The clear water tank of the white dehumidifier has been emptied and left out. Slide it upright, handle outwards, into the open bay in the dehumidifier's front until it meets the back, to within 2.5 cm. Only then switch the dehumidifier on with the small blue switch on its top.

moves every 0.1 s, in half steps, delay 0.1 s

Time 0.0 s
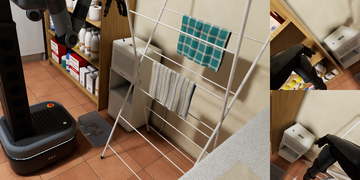C533 R473587569500600499576501565096t517487622i529606624m506607625r482607621e419610518 L414585641500600501424501435096t517513622i529394623m506393625r482393621e345609609

hold
R496514501t500506502i499494501m500494500r501494500
R487538502499500502500t500511502i499489501m500488500r501488500
R480564503497500503500t500507502i500497501m500497500r501494500e469508432
R473582505496500505500t500523503i499489502m500493500r500495500e484504397
R469594504496500505500t500502500i500497500m500496500e487496387
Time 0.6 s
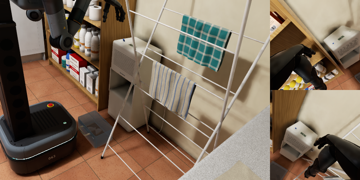C533 R469597570498600497576503565086t517497624i528599625m506599625r483598621e414611510 L414585641500600501424501435096t517513622i529394623m506393625r482393621e345609609

R468598506496500505500t500510501i500494501e470492411
R468598506496500505500t501525498i499486500m500492500
R466598507498500506500t500494499i500503499m500499500
R466598505498500506500t500503499i500498499m500496500
R468598506496500505500t500481498i501509499m500504500
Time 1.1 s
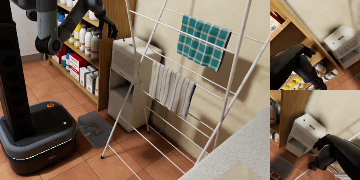C533 R460624571493600494576509565062t517512626i527589626m506592625r483595621e405609489 L414585641500600501424501435096t517513622i529394623m506393625r482393621e345609609

R468598506496500505500
R468598506496500505500
R468596506496500505500i500502499
R468598506496500505500
R468598506496500505500
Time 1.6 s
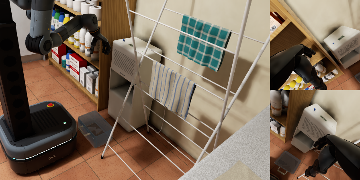C533 R451651572488599489575516564079t517499624i528594625m506595625r483595621e397608484 L414585641500600501424501435096t517513622i529394623m506393625r482393621e345609609

R468598506496500505500
R468592506499500504500e506502500
R470588506499500504500e518502498
R478574503497500503500e518502502
R482556502e510502508
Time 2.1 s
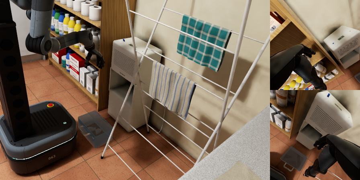C533 R443677574484598486574521563080t517498624i528595625m506595625r483595621e396608485 L414585641500600501424501435096t517513622i529394623m506393625r482393621e345609609

R489534502499500502500
hold
hold
hold
hold
R500502500
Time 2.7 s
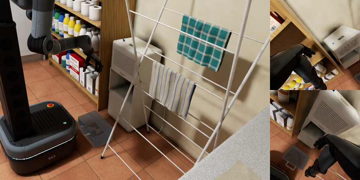C533 R441683574483597485574523563080t517498624i528595625m506595625r483595621e398608486 L414585641500600501424501435096t517513622i529394623m506393625r482393621e345609609

R500506500e500508500 L500506500e502508501
R500516500e500518500 L500516500e502518501
R500526500e500528500 L500526500e502528501
R500536500e500536500 L500536500e500536500
R500544500e500540500 L500546500e494542498
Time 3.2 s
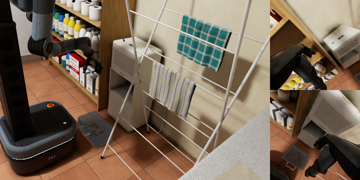C533 R441686574483597485574523563080t517498624i528595625m506595625r483595621e398612486 L414589641500600501424501435096t517513622i529394623m506393625r482393621e345612609

R500552500e501542503 L500552500e489544494
R500548500e499542502 L500548500e493542495
R500540500e500540500 L500540500e500540500
R500538500e500540500 L500538500e500540500
R500542500e500540500 L500540500e498540499
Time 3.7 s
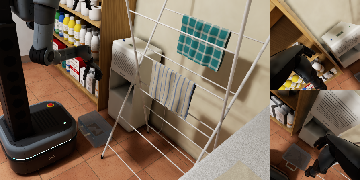C533 R441700574483597485574523563080t517498624i528595625m506595625r483595621e398625486 L414603641500600501424501435096t517513622i529394623m506393625r482393621e344626608

R500538500e500540500 L500538500e500540500
R500538500e500540500 L500540500e500540500
R498538499e498540499 L501538498e502540501
R500540500e500540500 L501540498e502540501
R500538500e500540500 L500536500e502540501
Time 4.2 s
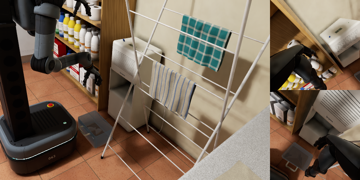C533 R441711574483597485574523563080t517498624i528595625m506595625r483595621e398636486 L414614641500600501424501435096t517513622i529394623m506393625r482393621e344637608

R500538500e500540500 L500538500e502540501
R500540500e500540500 L500540500e502540501
R500542500e500540500 L500542500e498542499
R500538500e500540500 L500540500e500540500
R500540500e500540500 L500540500e500542500
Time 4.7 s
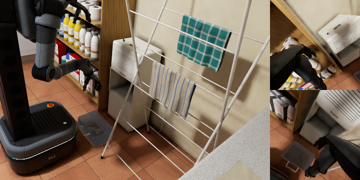C533 R441721574483597485574523563080t517498624i528595625m506595625r483595621e398645486 L414624641500600501424501435096t517513622i529394623m506393625r482393621e344646608

R500540500e500540500 L500538500e500540500
R500538500e500540500 L500538500e502540501
R500534500e499540497 L500534500e505540504
R500526500e499540496 L500526500e513536507
R500516500e499526497 L500516500e509524505
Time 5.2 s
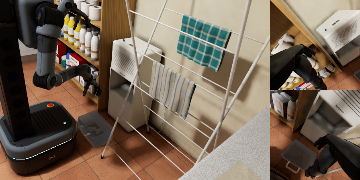C533 R441733574483597485574523563080t517498624i528595625m506595625r483595621e398658486 L414635641500600501424501435096t517513622i529394623m506393625r482393621e345659609

R500508500e500510500 L500508500
R500502500
hold
hold
R500502500
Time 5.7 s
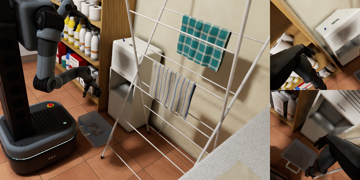C533 R441734574483597485574523563080t517498624i528595625m506595625r483595621e398659486 L414637641500600501424501435096t517513622i529394623m506393625r482393621e346660609

R500508500e500506500 L498506499e498506499
R500516500e500516500 L498516499e500518500
R500526500e500528500 L500528500e500528500
R500536500e500536500 L500538500e500536500
R500546500e500542500 L500546500e495542496
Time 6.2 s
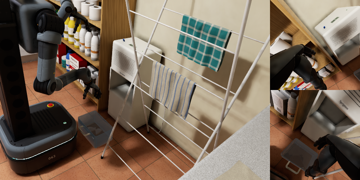C533 R441740574483597485574523563080t517498624i528595625m506595625r483595621e398665486 L414642641500600501424501435096t517513622i529394623m506393625r482393621e345666609

R500554500e501542503 L500552500e489544494
R500548500e499542502 L500548500e493542495
R500540500e500540500 L500540500e500540500
R500540500e500540500 L500540500e502540501
R500540500e500540500 L500540500e500540500
